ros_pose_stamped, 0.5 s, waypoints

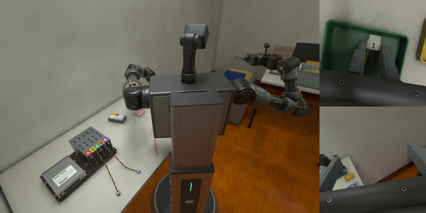R 481 -438 429, 88 48 -7, 47 -88 -7, 110. L 746 170 19, 33 -26 -91, -62 -78 0, 22. Base. Camera -592 111 813, 81 3 -59, 0 -100 -6
right_pose: {position: {x: 0.4810, y: -0.4378, z: 0.4288}, orientation: {x: -0.715, y: -0.154, z: -0.655, w: 0.191}}
right_gripper: {position: 0.1100}
left_pose: {position: {x: 0.7464, y: 0.1696, z: 0.0195}, orientation: {x: 0.922, y: -0.321, z: 0.205, w: 0.071}}
left_gripper: {position: 0.0219}
base: {forward: 0.0000, left: 0.0000, turn_left: 0.000}

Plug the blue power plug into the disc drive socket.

right_pose: {position: {x: 0.4810, y: -0.4379, z: 0.4288}, orientation: {x: -0.715, y: -0.154, z: -0.655, w: 0.191}}
left_pose: {position: {x: 0.7463, y: 0.1700, z: 0.0228}, orientation: {x: 0.922, y: -0.321, z: 0.205, w: 0.071}}
left_gripper: {position: 0.0359}
base: {forward: 0.0003, left: 0.0000, turn_left: 0.000}
